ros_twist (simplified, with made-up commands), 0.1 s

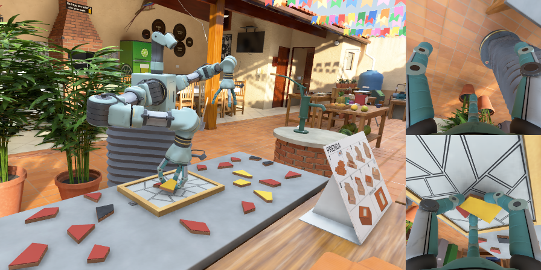R 209 -499 44, -20 6 -98, -21 -98 -2, 41, tips 0 -26 146, 26 15 146, -26 15 146. L 391 279 253, 0 0 -100, 26 -97 0, 142, tips 0 82 147, 71 -41 147, -71 -41 147. Base. Camera 370 -1457 454, -6 97 -23, 100 8 6

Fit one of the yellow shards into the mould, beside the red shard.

right_twist: {linear: {x: 0.004, y: 0.000, z: -0.017}, angular: {x: 0.00, y: 0.00, z: 0.00}}
right_gripper: {position: 0.026}
right_thumb: {thumb_x: 0.000, thumb_y: 0.000, thumb_z: 0.000}
right_index: {index_x: 0.013, index_y: 0.006, index_z: 0.008}
right_middle: {middle_x: -0.011, middle_y: 0.000, middle_z: 0.007}
left_twist: {linear: {x: 0.000, y: 0.000, z: 0.000}, angular: {x: 0.00, y: 0.00, z: 0.00}}
left_gripper: {position: 0.142}
left_thumb: {thumb_x: 0.000, thumb_y: 0.000, thumb_z: 0.000}
left_index: {index_x: 0.000, index_y: 0.000, index_z: 0.000}
left_middle: {middle_x: 0.000, middle_y: 0.000, middle_z: 0.000}
cmd_vel: {linear: {x: 0.000, y: 0.000}, angular: {z: 0.00}}
